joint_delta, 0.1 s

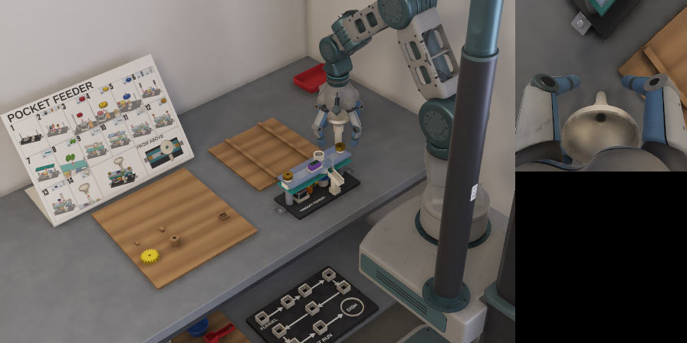R joints 45 -45 28 111 0 42 0, 546 -123 40, 0 0 -100, 100 -1 0, 97, tips 0 -58 158, 58 0 157, 0 58 157, -58 0 157. Torso joints 564. Base. Camera -590 934 1148, 65 -44 -62, -61 -79 -8

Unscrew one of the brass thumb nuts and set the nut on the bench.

R498502473496500531499501t500500500i500500500m500500500
